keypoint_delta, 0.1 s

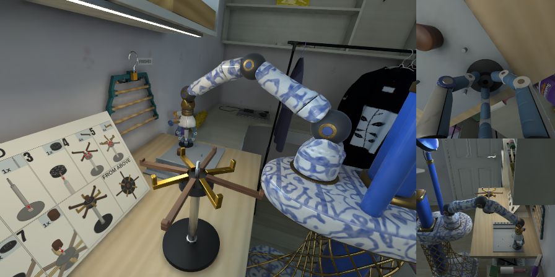R -74 440 911, 1 100 1, -6 -1 100, 24, tips 0 -20 146, 17 10 146, -18 10 146. Base. Camera 1316, 4 41 91, 100 -9 0

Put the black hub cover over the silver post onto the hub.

R500498500499499515501500485t500508497i488493494m513493494 B500500500
